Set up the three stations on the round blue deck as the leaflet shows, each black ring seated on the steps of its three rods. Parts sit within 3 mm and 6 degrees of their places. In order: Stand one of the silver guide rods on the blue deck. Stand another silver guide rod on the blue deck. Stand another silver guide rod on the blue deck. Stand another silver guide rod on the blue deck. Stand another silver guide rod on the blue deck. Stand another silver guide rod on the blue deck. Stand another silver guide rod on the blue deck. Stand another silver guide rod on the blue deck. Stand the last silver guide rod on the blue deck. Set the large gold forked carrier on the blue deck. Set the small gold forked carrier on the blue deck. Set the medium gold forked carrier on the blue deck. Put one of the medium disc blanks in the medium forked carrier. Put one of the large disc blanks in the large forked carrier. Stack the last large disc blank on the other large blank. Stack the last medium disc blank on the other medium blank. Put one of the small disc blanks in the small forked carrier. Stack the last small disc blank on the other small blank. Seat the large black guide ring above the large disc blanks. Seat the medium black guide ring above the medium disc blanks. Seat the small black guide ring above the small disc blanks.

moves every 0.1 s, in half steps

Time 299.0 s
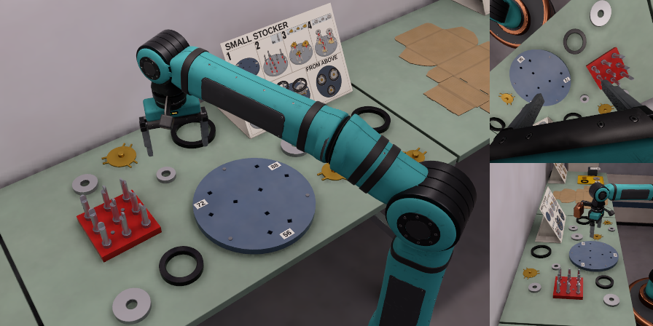C544 R457697471500600500403500475110

R501498499500500500460
R499484499500498500460
R489464500500496500460
R456454505500484500460
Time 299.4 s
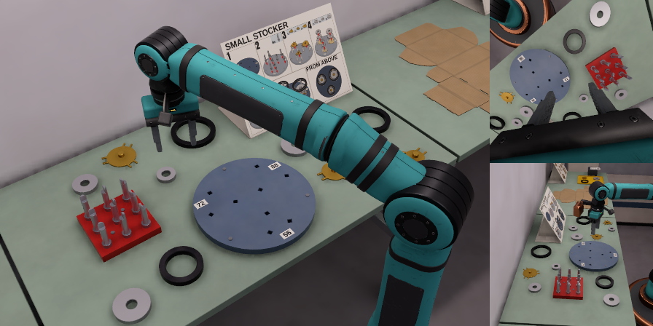C544 R456694471500600500403500474053

R410460512500466500472
R379502518500456500500
R374556519500456500500
R397610513500464500500
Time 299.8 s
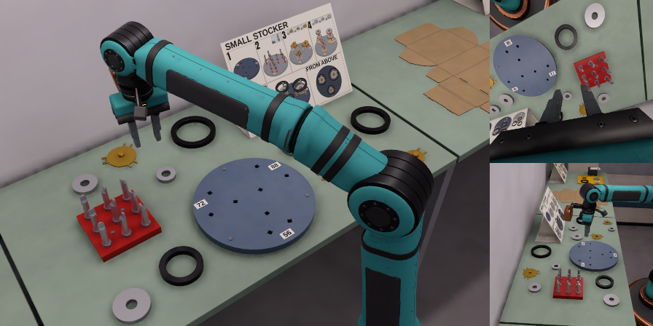C544 R438696473501600500411501454036

R428646510499474501500
R455668506500482503500
R472678503500488503500
R483682500
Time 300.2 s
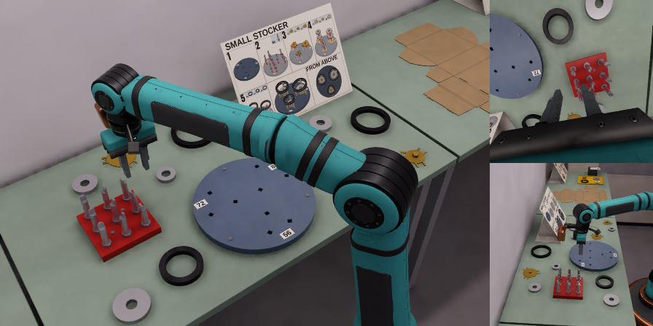C544 R430722475500600500417500445036

R490682499501496501500
R496670499
R500652500500498500500
R503620500
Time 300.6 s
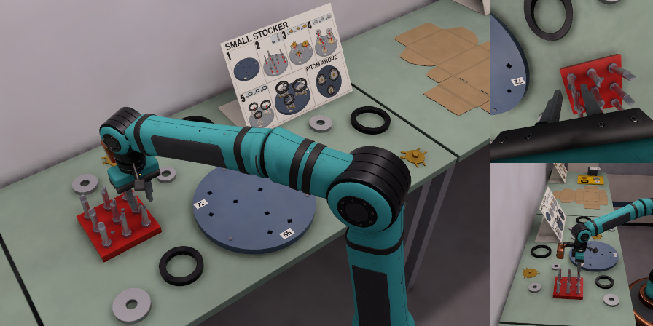C544 R429748475500600500417500444036

R503586500
R503554497
R503530497
R503514497
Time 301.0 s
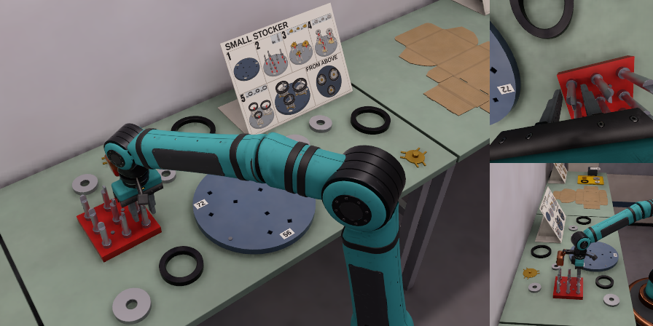C544 R429758475500600500418500443036

hold
hold
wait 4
R504494499
hold
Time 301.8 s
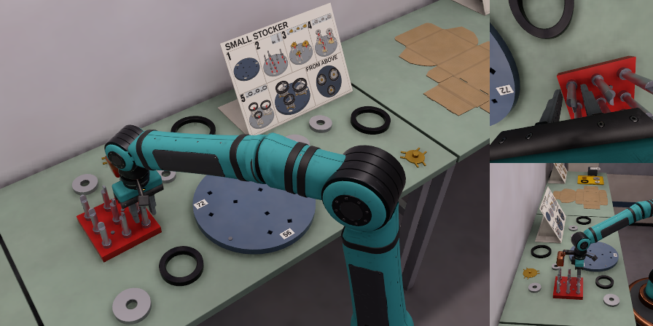C544 R429758475500600500418500443036

hold
hold
hold
R501498499501500501464
R500494500
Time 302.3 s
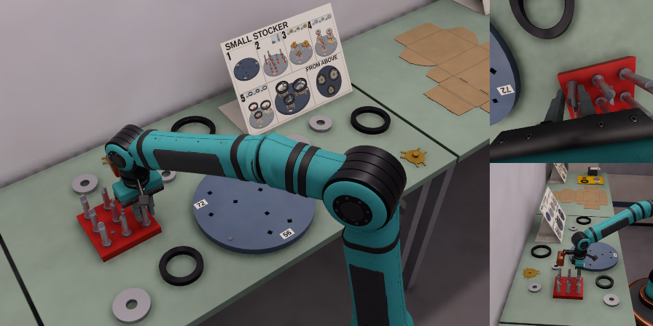C544 R429758475500600500417500443016

R501474499
R501444499
R507402499
R518376498500502500500
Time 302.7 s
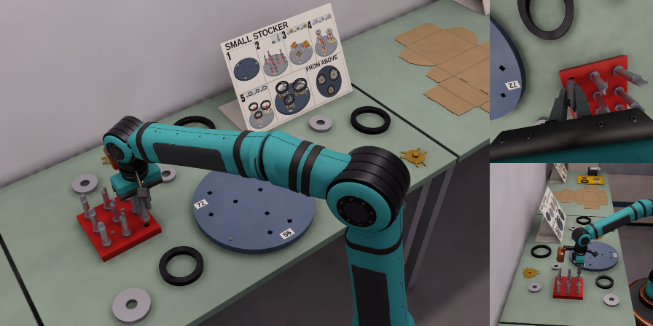C544 R429749475500600500417500444015

R566394501500510500500
R619430499500520500500
R663466500500526500500
R680484500500530500500
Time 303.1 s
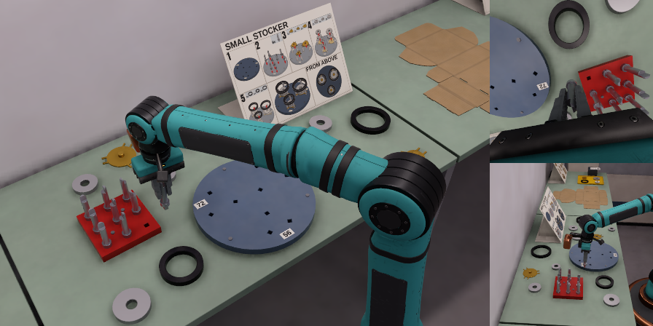C544 R447738475499600500412499452015

R685494500500530500500
R688496500500530500500
R690498501501530499500
R691498500500530497500
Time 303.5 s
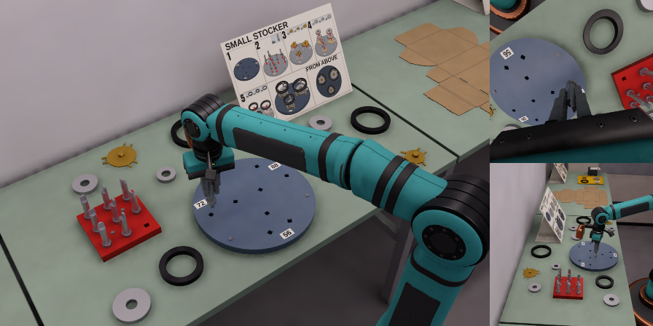C544 R476738476499600500405499467015

R688500500500530497500
R688500500500530497500
R688502500501530499500
R681506499501528499500
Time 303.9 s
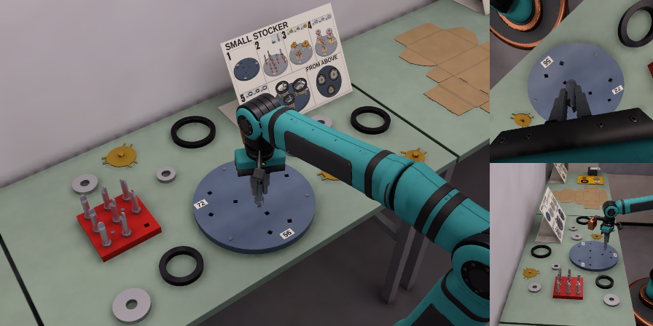C544 R506739476499600500401499483015

R644528499501522499500
R599552499500516497500
R554562500
R524556501
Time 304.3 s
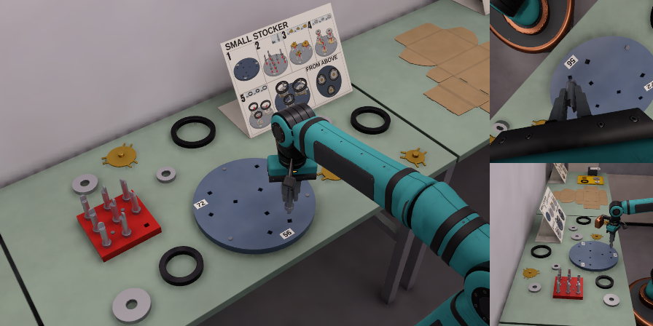C544 R521746476499600499400499492015

R508538500501502499500
R504522499
R501510499
hold
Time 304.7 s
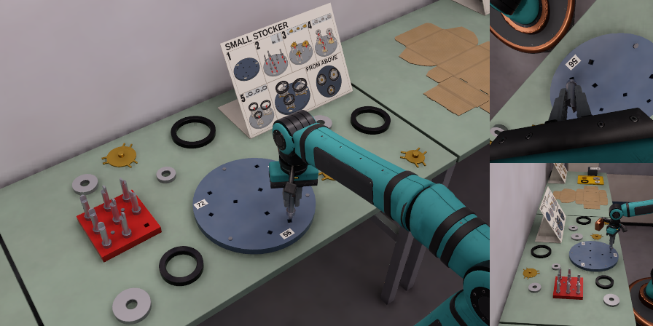C544 R522750476500600500400500493015

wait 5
R500498497
hold
hold
R499512499
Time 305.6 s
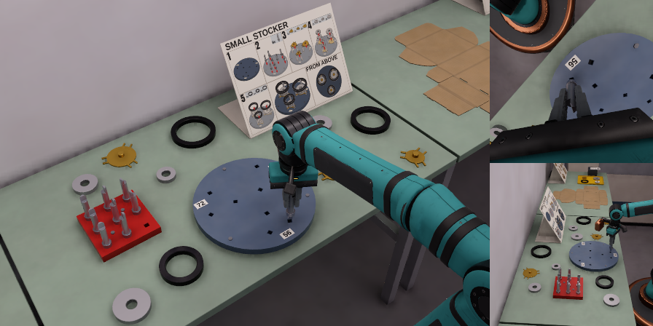C544 R522751476500600500400500493015

R499524499
R499534499
R500534497
R500528497
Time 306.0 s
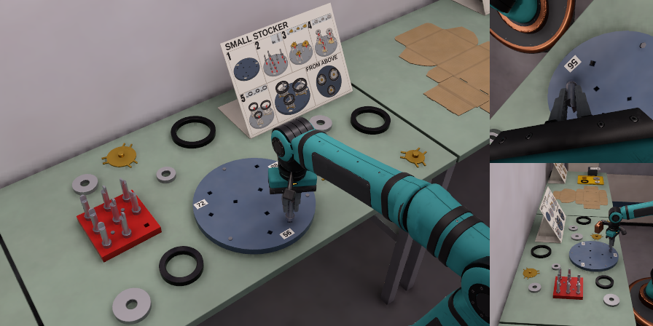C544 R522756476500600500400500493015

R500520497
hold
hold
hold
R500500497499500501521
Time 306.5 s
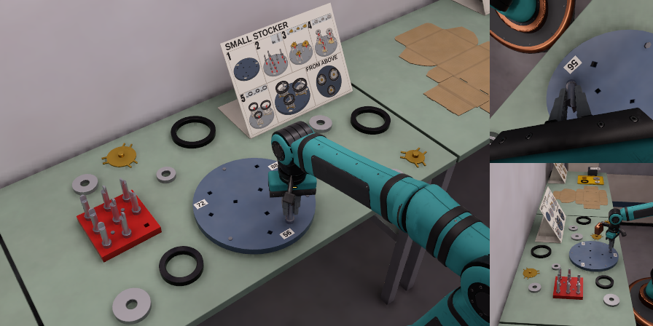C544 R522758476500600500400500493015

hold
hold
hold
R501494499
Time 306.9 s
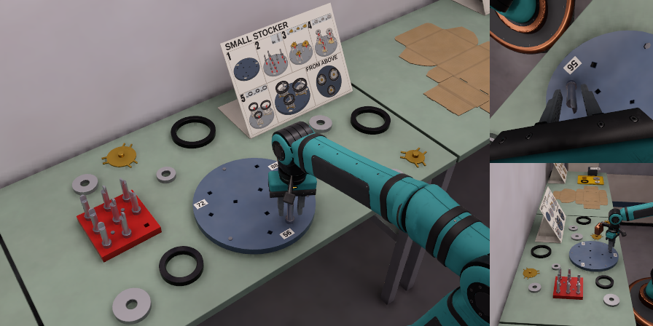C544 R522758476500600500400500493036

R501474499
R499446499
R492406500501498499500
R480374500
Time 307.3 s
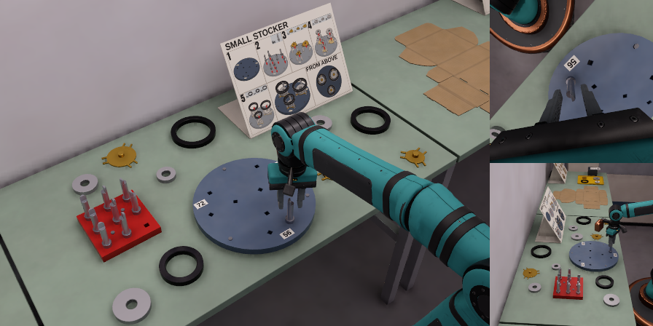C544 R521749476500600500400500492036

R449360503500494500500
R415370506500488500500
R377406511500484500500
R347446512500480500500
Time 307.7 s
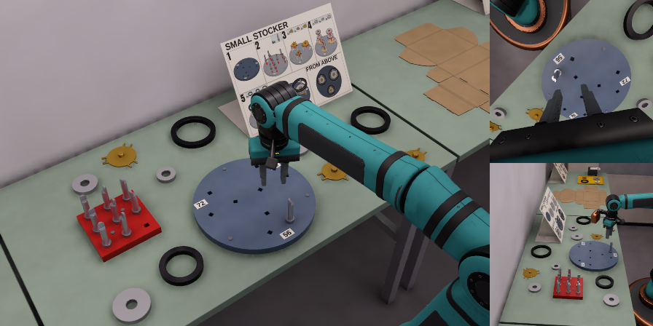C544 R508730478500600501401500486036

R329476514499478501500
R319492515499478501500
R316498515499478501500
R316500515499478501500
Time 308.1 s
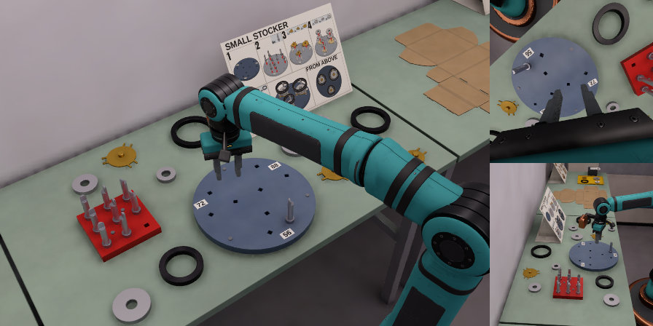C544 R480728481500600500403500474036

R316500515499478501500
R316500515500478503500
R316500515500476503500
R318504514500476503500
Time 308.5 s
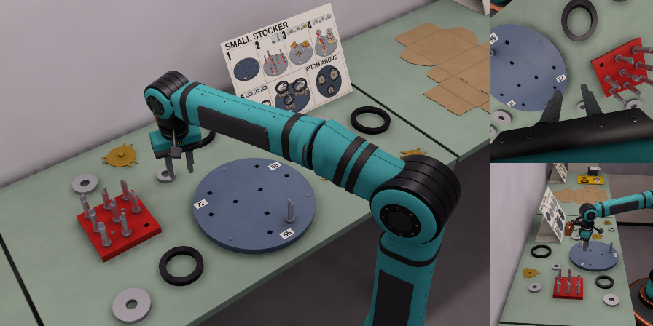C544 R451728483500600500407500463036

R320516514499478501500
R330536513499480501500
R363576511500484500500
R404614506501488501500
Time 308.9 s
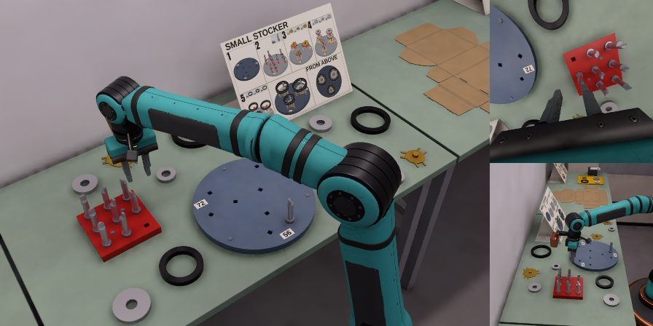C544 R426735485501600500412501453036

R448630505
R476624502500496503500
R493600499
R499570499
